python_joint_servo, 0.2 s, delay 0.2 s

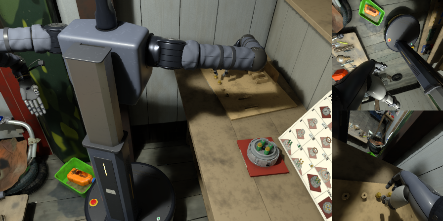R joints 64 67 -81 76 -57 72 85, 481 -393 882, 0 0 -100, -3 100 0, 11, tips 15 28 124, 15 66 125, 6 44 74, -10 41 66, -21 39 60. L joints 75 122 -126 118 105 -81 37, 11 376 912, -63 -77 -9, -1 -11 99, 96, tips 15 12 123, 21 -106 124, 4 -106 125, -13 -107 122, -28 -104 102. Torso joints 732. Base. Camera -802 -437 1798, 70 19 -69, 25 -97 -1
right.servo_j([1.118, 1.170, -1.416, 1.318, -0.999, 1.261, 1.477])
right.gripper.move(0.011)
right.move_thumb(0.015, 0.028, 0.124)
right.move_index(0.015, 0.066, 0.125)
right.move_middle(0.006, 0.044, 0.074)
right.move_ring(-0.010, 0.041, 0.066)
right.move_little(-0.021, 0.039, 0.060)
left.servo_j([1.315, 2.137, -2.201, 2.064, 1.841, -1.422, 0.646])
left.gripper.move(0.096)
left.move_thumb(0.015, 0.012, 0.123)
left.move_index(0.021, -0.106, 0.124)
left.move_middle(0.004, -0.106, 0.125)
left.move_ring(-0.013, -0.107, 0.122)
left.move_little(-0.028, -0.104, 0.102)
torso.move(0.732)
base.move(0.000, 0.000, 0.000)

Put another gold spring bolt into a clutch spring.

right.servo_j([1.098, 1.152, -1.419, 1.290, -0.996, 1.248, 1.453])
right.move_thumb(0.014, 0.028, 0.124)
right.move_index(0.015, 0.065, 0.125)
right.move_ring(-0.010, 0.041, 0.065)
left.servo_j([1.315, 2.136, -2.201, 2.065, 1.841, -1.422, 0.647])
